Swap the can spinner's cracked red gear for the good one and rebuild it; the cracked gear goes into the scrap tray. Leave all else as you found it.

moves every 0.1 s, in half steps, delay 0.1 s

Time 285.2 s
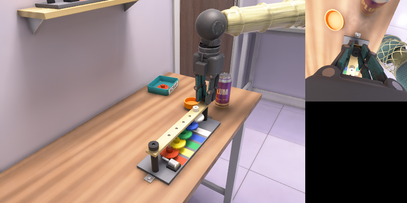C530 R539594420500600500573500432023e656538447

R500498500500552500500
R499498498500574500500e501480491
R499498498500590500500
R500498500500594500500e500474489
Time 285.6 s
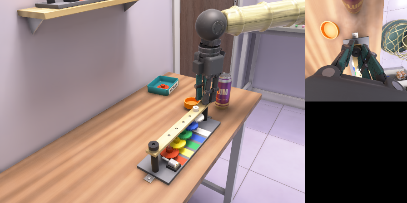C530 R539594420500600500529500404022e657534445

R500498500500594500500
R500498500500594500500e499474487
R500498500500594500500
R500498500500596500500e499474486
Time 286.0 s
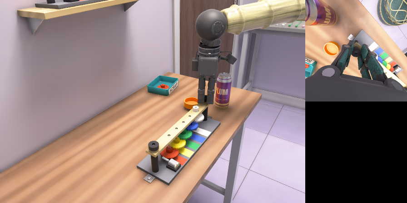C530 R539594420500600500461500408022e657528442

R500498500500596500500
R500498500500596500500e498470484
R499496498500594500500
R499496498500580500500e499474486
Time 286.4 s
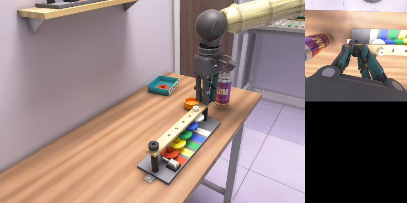C530 R539594420500600500411500454022e657522439

R500496500500560500500
R500496500500534500500
hold
hold
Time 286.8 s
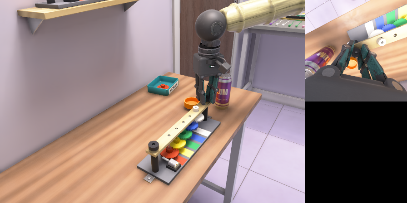C530 R539594420500600500403500477022e657520438

R500496500500506500519
hold
hold
hold
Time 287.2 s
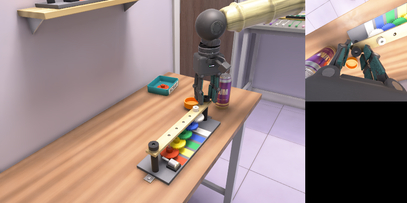C530 R539593420500600500402500479041e657519438

hold
R499500498
hold
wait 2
R500480500
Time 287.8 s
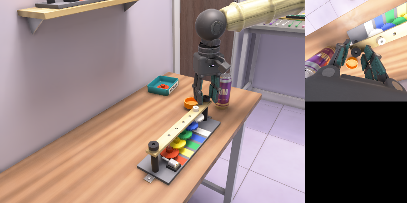C530 R539594420500600500402500480041e657519438

R498462501500496500500
R496462506500478500500e503500501
R495474515500456500539e499516509
R491486527500432500500e495526515
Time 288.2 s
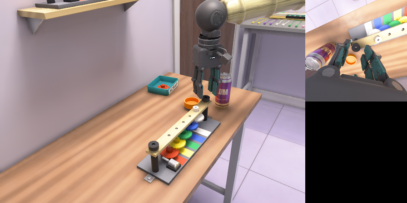C530 R538587421500600500407500464041e657519438

R489488532500414500500e492532518
R490494534500406500500e490534519
R488498535500404500500e492534518
R488498535500404500500e490534517
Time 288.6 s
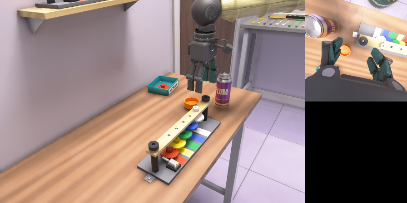C530 R536585429500600499450499413080e656526442

R488500535502404499500e490536517
R488504535503404501500e491534514
R490510534501406502500e491532514
R489520532500406500500e491536514
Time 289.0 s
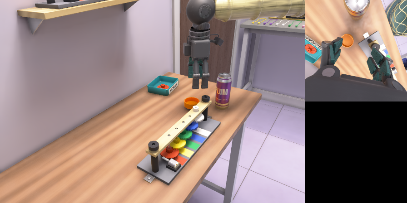C530 R534586437500600500520500402080e654534445

R487536533502406499500e489540515
R488560530502414499500e491546516
R491578527500428500500e492550518
R496574517500456500500e500542515
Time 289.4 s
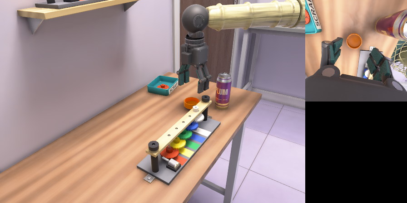C530 R531598443501600500574499433080e651544449

R498554505501482502500
R499526498
hold
R500500500500500500500
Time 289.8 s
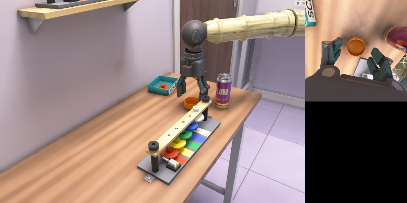C530 R531606444500600500580500439080e652547450

hold
hold
R500518500500500500496
R500536500
R501538502
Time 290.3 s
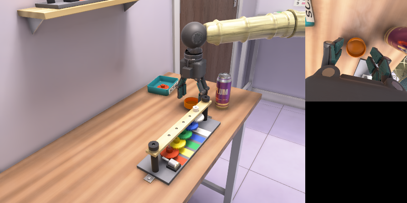C530 R531610444500600500580500440076e652549450

R500526500e500516504
R499512498
hold
hold
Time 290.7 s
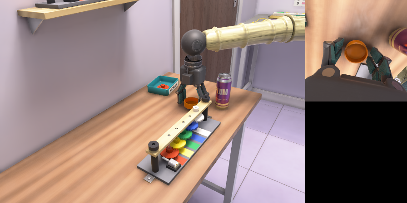C530 R531613445500600500580500440076e652551451

R499498498500500500460
R499500498500500500460
R499500498500500500460
R500500500500500500490
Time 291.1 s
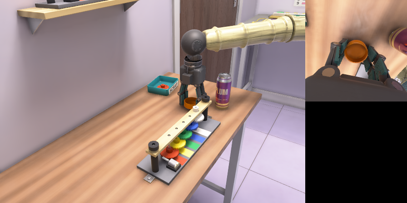C530 R531613444500600500580500440057e652551451

R500500500500500500490
R500500500500500500490
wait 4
R499488498
R499472498
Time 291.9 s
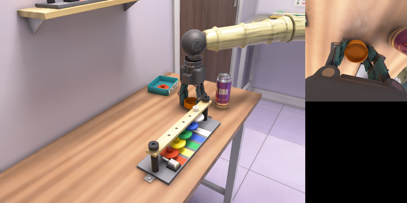C530 R531612445500600500580500440056e652550451

R500444496
R499422492502502499500e498470490
R498408484e496466489
R499410470500504500500e494460485
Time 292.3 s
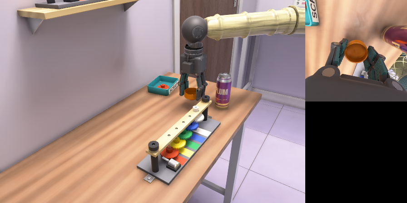C530 R531597443500600500579500439056e651544449

R498418451500506500500e491458484
R494434431499508498500e487462484
R493458417499510498500e483466485
R493480406500512500500e481472486
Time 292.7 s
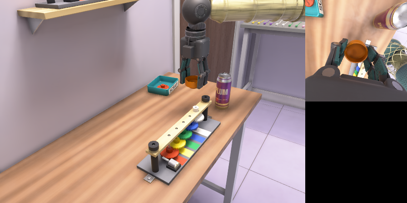C530 R530583429500600500575500434056e649535445

R493496402498512501500e478478487
R493506406497512499500e476482488
R493514423498510501500e479488491
R495522444500508500500e483496496
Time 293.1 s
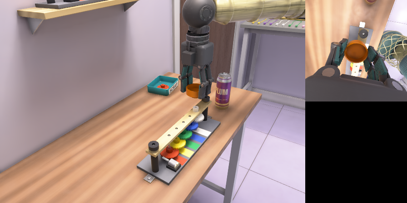C530 R529584410500600501569500428056e644531443

R498522473
R499518492
R500508500498500501500
hold
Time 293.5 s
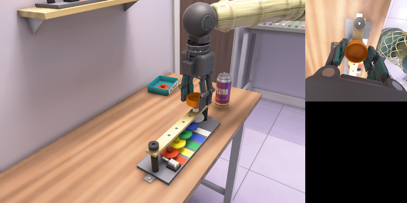C530 R528587406500600500568500427056e643532443

hold
R503500501492500507500
R506504504484500515500
R507506506488500513500
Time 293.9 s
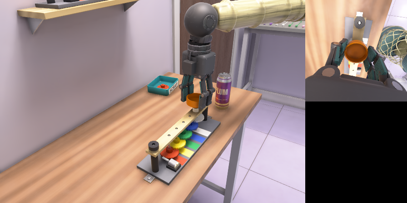C530 R529588406495600495568500427056e647534444

R501508504
R497506497
R499504496502498499500
R499502498501488502500
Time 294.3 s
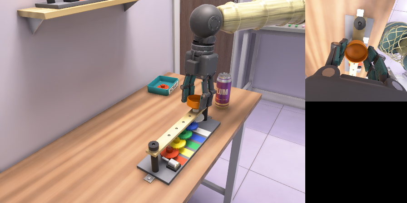C530 R529589407492599493568500427056e649536445

R497502497501476502500e496514506
R497502497503468501500
R497502497503464501500
R499500496504466500500
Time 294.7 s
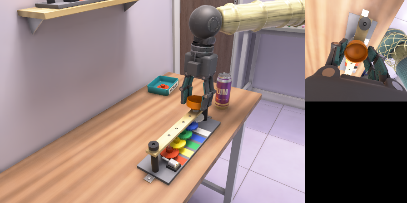C530 R529589406492599493583502444056e648538446

R499500496506468500500e487508501
R497500497507470497500
R497502499509472494500
R499502498508476493500
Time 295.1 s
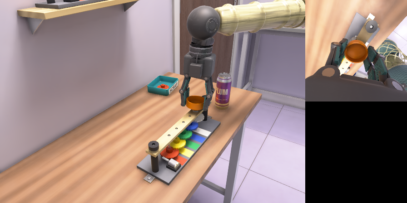C530 R528590406496600497593502464056e645538446

R499502498508480493500
R500500500505488496500
hold
hold
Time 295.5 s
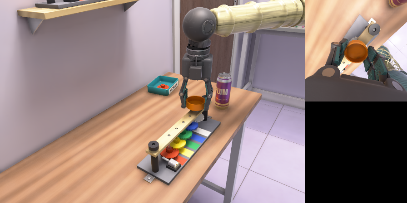C530 R528590406500600500596500474056e642537445

hold
R499512498
R499522498e496516506
R500526500
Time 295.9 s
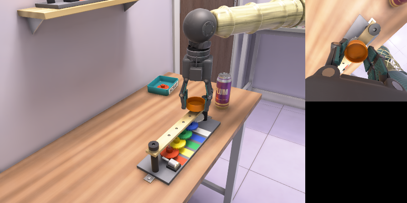C530 R528591406500600500596500473056e642538445

R499532498
R497534499499500498500
R498534501
hold
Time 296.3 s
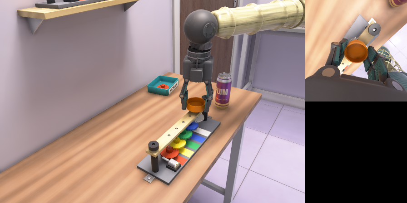C530 R528591406499600501596501473056e642538445

hold
R498518501
R498504501
R500490500
R499478498
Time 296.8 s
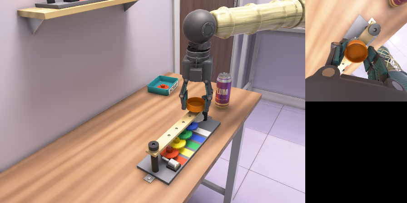C530 R528591406500600500596500474056e642537445

R499474498e499494498
R499482498
hold
hold
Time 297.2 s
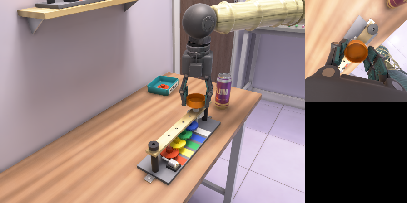C530 R528588406500600500596500473056e642537445

R499504498
R499514498
R500520500
R500518500
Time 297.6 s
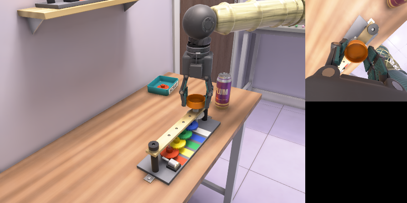C530 R528590406500600500596500473056e642537445

hold
R499502498
hold
hold
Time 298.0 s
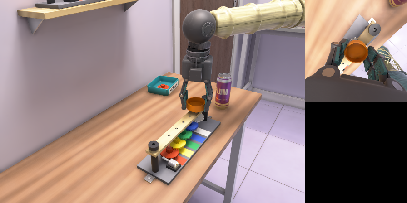C530 R528591406500600500596500473056e642538445

hold
R500500500500500500519
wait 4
R499500498
hold
hold
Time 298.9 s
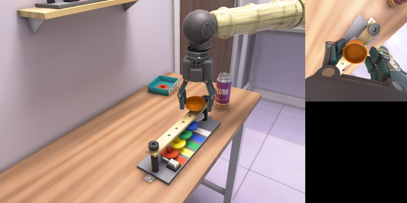C530 R528591406500600500596500473074e642538445

hold
hold
R500478500
R503454501e505486496
